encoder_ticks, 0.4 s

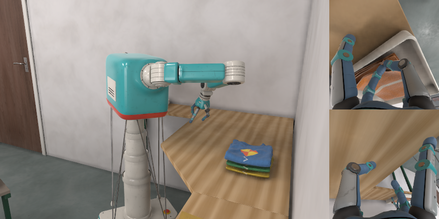R joints 84 57 -92 125 87 -49 -38, 344 -110 94, -4 36 -93, -52 79 33, 48, tips 0 -31 123, 90 0 114, 0 31 123, -96 0 109. L joints 35 89 -57 124 -109 76 -83, 314 448 33, -4 17 -98, -66 -75 -10, 0, tips 0 8 120, 75 0 122, 0 -4 119, -85 0 118. Torso joints 424. Base. Camera -415 -1393 564, 38 88 -28, 92 -39 0
3001,2695,997,3471,3034,1487,1617,48,0,-31,123,90,0,114,0,31,123,-96,0,109,2444,3059,1394,3456,810,2916,1105,0,0,8,120,75,0,122,0,-4,119,-85,0,118,424,0,0,2048

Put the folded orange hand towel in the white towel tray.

3001,2695,997,3471,3034,1487,1617,48,0,-31,123,93,0,111,0,30,123,-96,0,109,2434,3072,1394,3477,805,2910,1117,0,0,-12,105,75,0,122,0,22,96,-85,0,117,424,0,0,2048
